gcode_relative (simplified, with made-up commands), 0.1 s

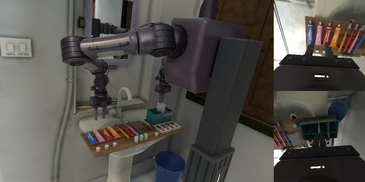R 429 -202 163, 0 0 -100, -3 -100 0, 3. L 407 278 142, 0 0 -100, 0 -100 0, 36. Base. Camera -432 693 623, 75 -58 -31, -58 -81 11

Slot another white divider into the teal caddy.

T1 G91 G1 X0.4 Y0.1 Z-12.0 A-0.1 B0.2 C0.0 S0.0
